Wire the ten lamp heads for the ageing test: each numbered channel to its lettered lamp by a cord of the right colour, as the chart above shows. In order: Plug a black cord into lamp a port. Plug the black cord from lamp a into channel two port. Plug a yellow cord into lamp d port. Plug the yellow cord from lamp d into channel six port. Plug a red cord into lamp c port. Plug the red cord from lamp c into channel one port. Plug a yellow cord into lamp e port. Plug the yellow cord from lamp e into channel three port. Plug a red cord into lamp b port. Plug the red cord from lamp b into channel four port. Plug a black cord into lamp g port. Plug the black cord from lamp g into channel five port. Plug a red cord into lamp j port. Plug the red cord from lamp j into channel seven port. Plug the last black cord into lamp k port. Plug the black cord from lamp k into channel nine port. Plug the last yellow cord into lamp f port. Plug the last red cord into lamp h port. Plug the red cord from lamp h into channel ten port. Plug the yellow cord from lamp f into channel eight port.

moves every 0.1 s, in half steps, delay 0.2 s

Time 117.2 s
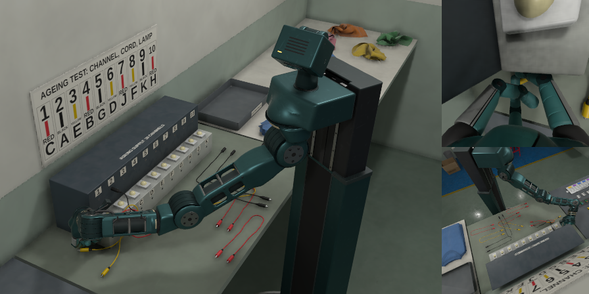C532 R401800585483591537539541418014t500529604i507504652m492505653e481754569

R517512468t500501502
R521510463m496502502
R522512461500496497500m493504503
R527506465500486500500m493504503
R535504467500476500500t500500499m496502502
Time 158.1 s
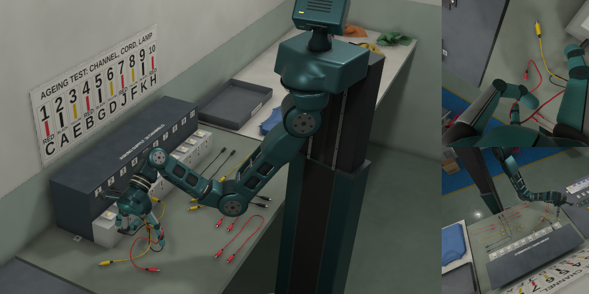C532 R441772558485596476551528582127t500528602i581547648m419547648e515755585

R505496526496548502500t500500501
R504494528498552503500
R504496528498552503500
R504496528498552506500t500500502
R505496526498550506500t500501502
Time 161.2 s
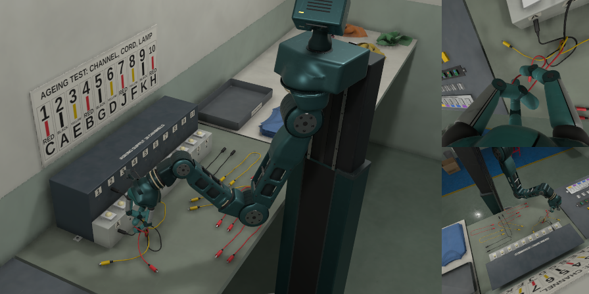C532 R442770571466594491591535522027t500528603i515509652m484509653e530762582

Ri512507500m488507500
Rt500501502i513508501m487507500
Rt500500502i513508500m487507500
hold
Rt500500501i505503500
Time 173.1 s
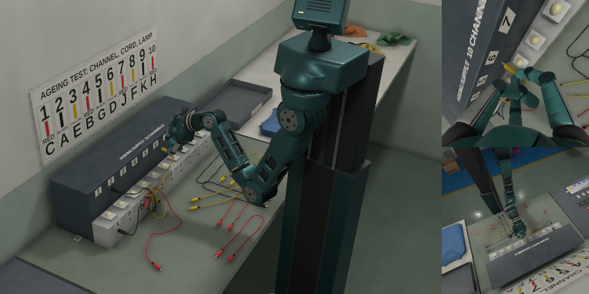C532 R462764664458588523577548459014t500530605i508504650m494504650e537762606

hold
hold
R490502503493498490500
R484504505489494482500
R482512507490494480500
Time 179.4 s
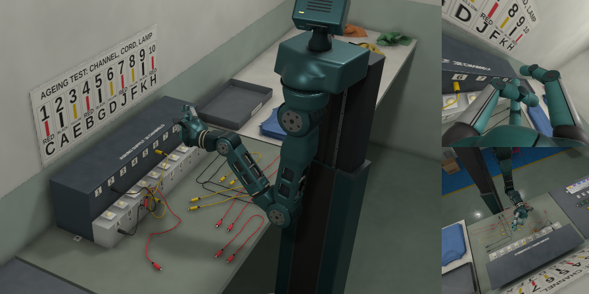C532 R473729663461492592589470535027t500530606i516509652m485509652e555767586

R465476443564488455500
R461482438563486457500
R459488434563486457500
R459494431564484455500
R459500429564484455500
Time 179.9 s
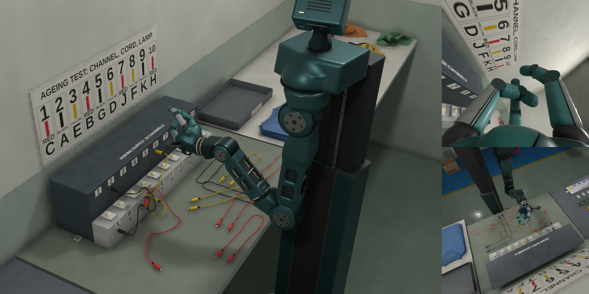C532 R465720649443463573565425512027t500530606i516509652m485509652e557767585

R460506427563484457500
R461512425563484457500
R464520425563482457500
R467526427563482457500
R470534430563482457500
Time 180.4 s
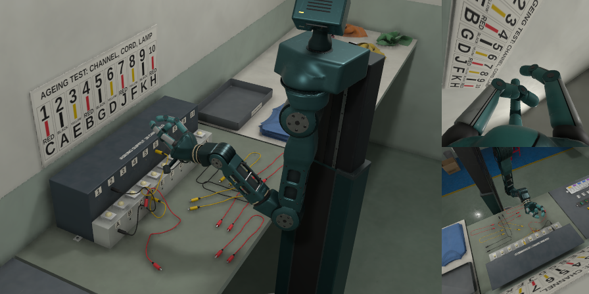C532 R454721630419458540532410470027t500530607i516509652m485509652e557767584

R473540432564482455500
R477546438564482455500
R479548442563484457500
R483554450563484457500
R487560458561484456500
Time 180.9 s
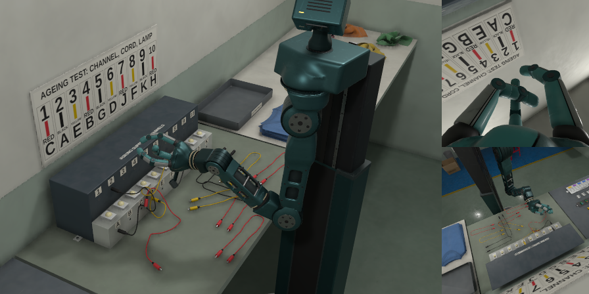C532 R446730611402480508508432427027t500530606i516509652m485509652e557767584

R491566468561484453500
R495568474561484453500
R498568483561486453500
R502570491560486450500
R506568502559488449500
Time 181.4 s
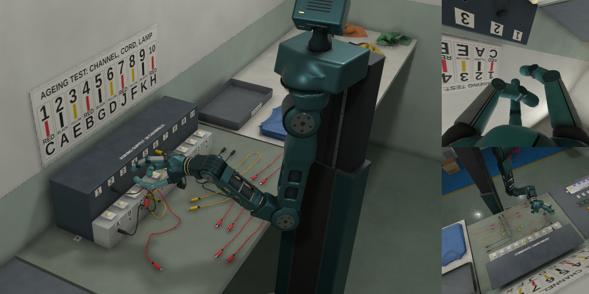C532 R443749600403525493502483401027t500530606i516509652m485509652e554767584

R510566510559488449500
R515562516557488448500
R519556522557490448500
R524548528555492447500
R526542532554492445500
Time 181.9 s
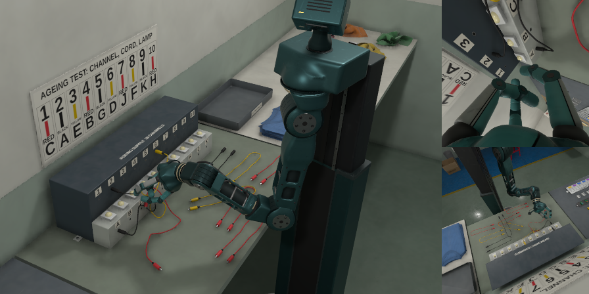C532 R445766601422562505515527405027t500530606i516509652m485509652e550767583

R527532533551492446500
R527524533549492449500
R521514526537494461500
R515508516525498474500
R508502509514498485500
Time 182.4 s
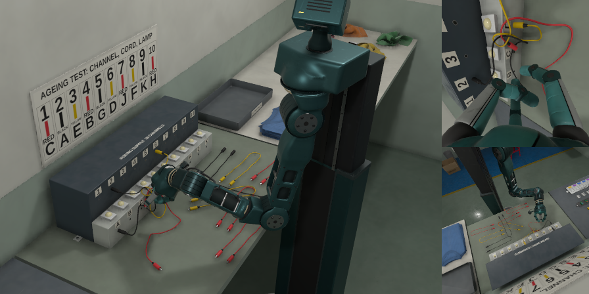C532 R453776610456582536541554427027t500530607i516509652m485509652e545766582

R505500504
R502500501501500498500
R500500500
hold
hold
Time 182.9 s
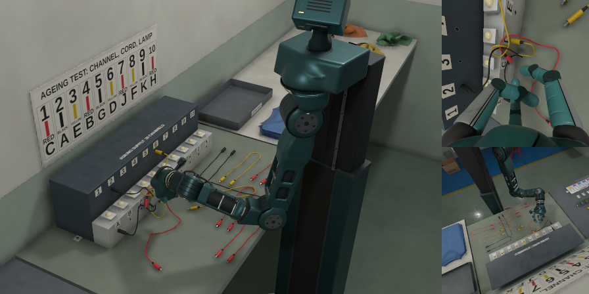C532 R455777613466582546550557434027t500530606i516509652m485509652e544766582

R497508500502492507500
R492520501506484515500
R489532502508478523500
R488538503508472529500
R487538510507472528500
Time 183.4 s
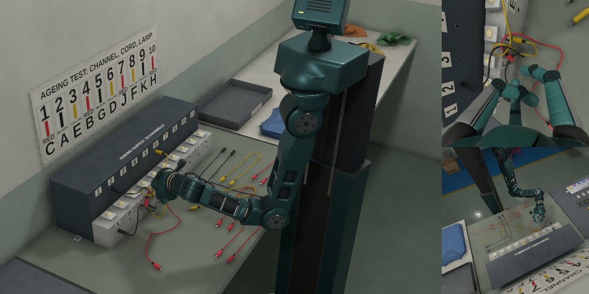C532 R454779613460580545550560438027t500530606i516509652m485509652e547767582

R487534518505476524500
R488526526500482517500
R494520531498486513500
R503512530496490509500
R506506525496494505500
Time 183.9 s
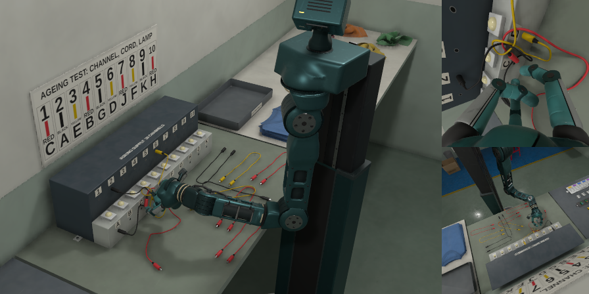C532 R450787616436567538548573451027t500530607i516509652m485509652e561767583

R506500515498496503500
hold
R500500500500500500500
hold
hold
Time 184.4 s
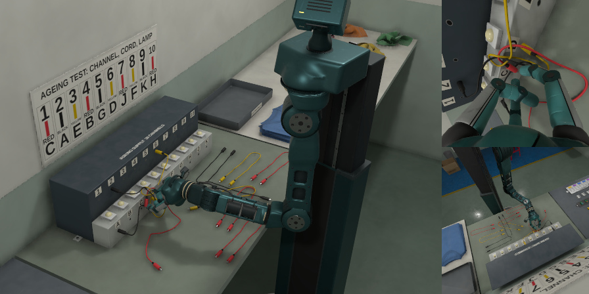C532 R451789621431565532547574452027t500530606i516509652m485509652e564767583

hold
R494502505495494504500
R490504510491488506500
R485506514488486506500
R484504515490488507500
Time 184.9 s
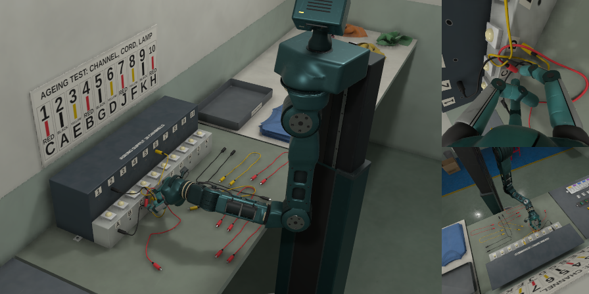C532 R450789621430565530547573451027t500530606i516509652m485509652e563767583

R482500514494492505500
R482498511
R488498506
hold
R499500502
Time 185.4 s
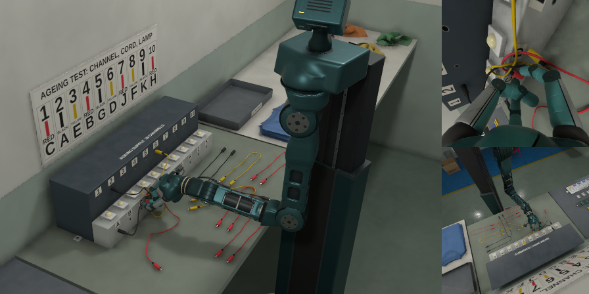C532 R446789624425564520548572450027t500530606i516509652m485509652e560767583

hold
Ri492495500m507496500
Ri483490490m500500501
Rm514492494
Ri487492491m517490489
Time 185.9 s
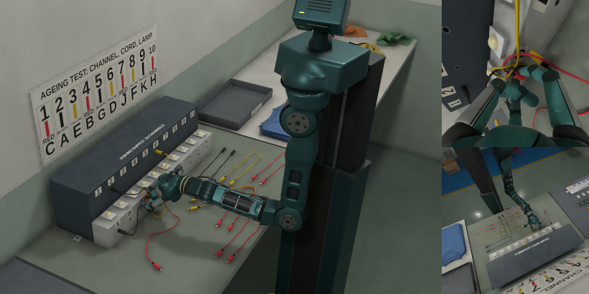C532 R446789625426564520549572450025t500530607i514508653m486508653e559767583

Ri494497497m520489488
Ri496498498
Ri495498498m519488489
Rt500500499i493497497m518488489
Ri492496496m517489489
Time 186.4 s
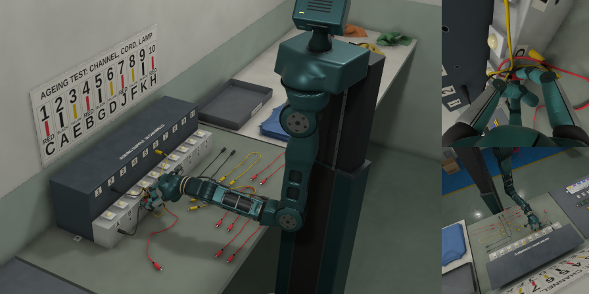C532 R445789624426564519549572450021t500530607i510506650m487508652e559767583

Rt500499500i491496495m516489489
hold
hold
hold
R502500497
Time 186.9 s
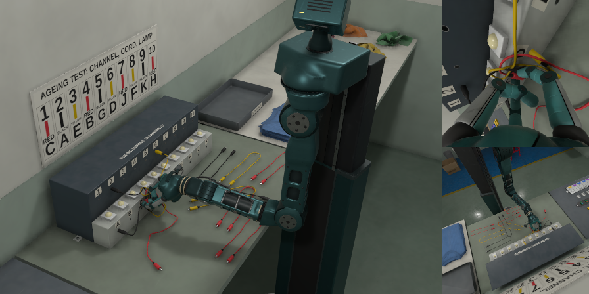C532 R445789624425564519549572450021t500529606i511506650m488507652e559767583

R507502488
R513504480
R515504476
R515504476
R515504476
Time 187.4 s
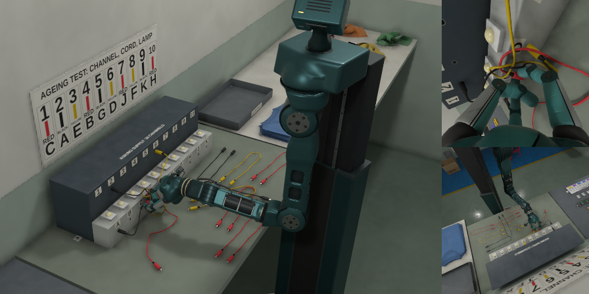C532 R447790622426564520548572450021t500529606i512507651m489507651e561767583

R514504478
R512502481
R506500489
hold
hold
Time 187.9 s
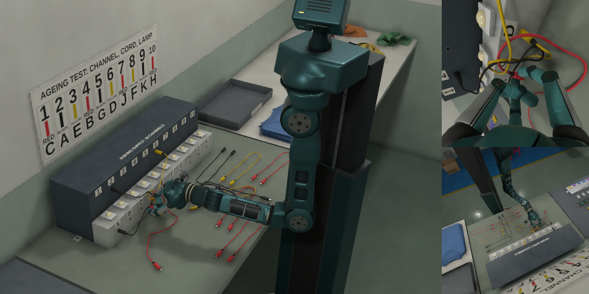C532 R450791616425564520548572450021t500529606i512507651m489506651e566767582

hold
hold
hold
hold
hold
hold
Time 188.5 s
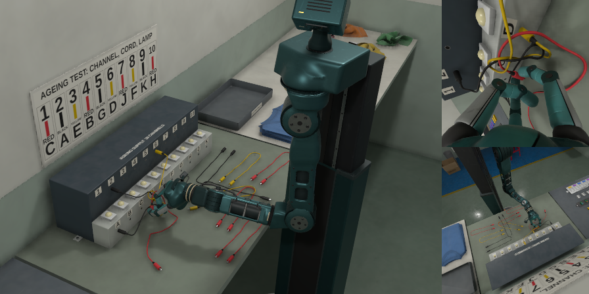C532 R450791616425564520548572450021t500529606i513507651m490506651e566767582

hold
R507500498501502496500
R514502495502504491500
R519504492502504487500
R520504490502504484500
R520504490502506481500
R520504490502506481500
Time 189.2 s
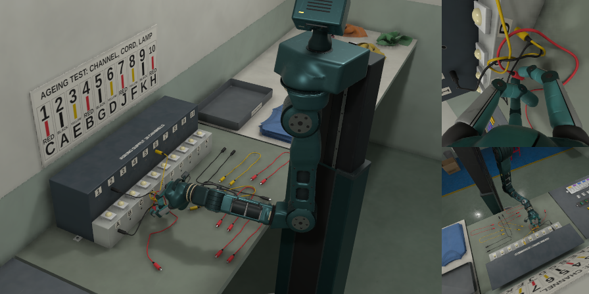C532 R453791615429567522551570450021t500529606i513507651m490506651e567767582

R520504490502506481500
R520504490502506481500
R517502490502506484500
R516504492501506486500
R509502494
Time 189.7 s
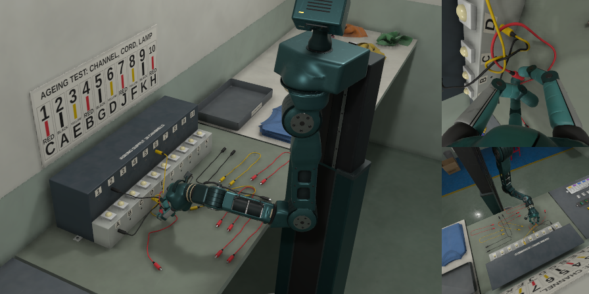C532 R458792613442577526559562448021t500529606i513507651m490506651e567767583

hold
hold
hold
hold
hold
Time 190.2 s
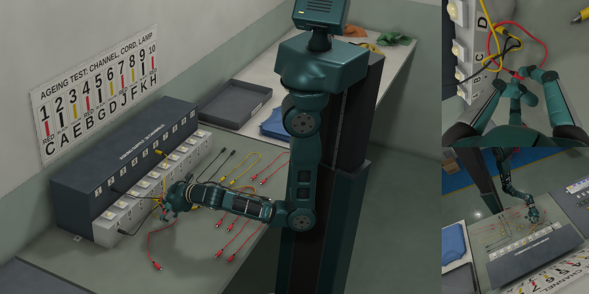C532 R461793612448581528562558447021t500529606i513507651m490506650e567767583

hold
hold
hold
hold
hold
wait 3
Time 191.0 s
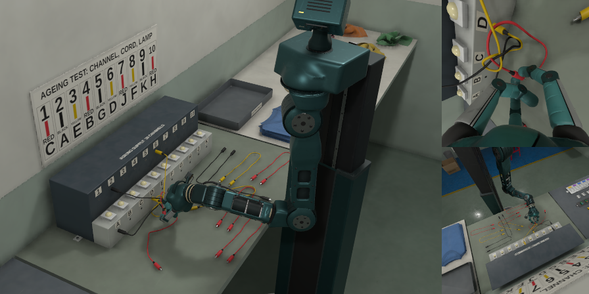C532 R461793612448581528562558447021t500529606i513507651m490506650e567767583

hold
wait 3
R506502495501502496500
R513504492500504493500
R517506488502506491500
R519508484500506490500
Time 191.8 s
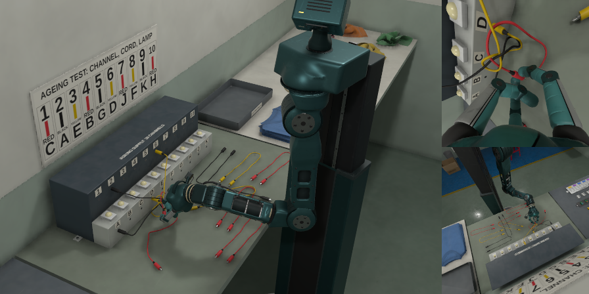C532 R461793612449581528562558447021t500529606i513507651m490506650e567767583

R519510484500506490500
R521508486500508490500
R521508486500508490500
R519506484499508492500
R517508488499506492500
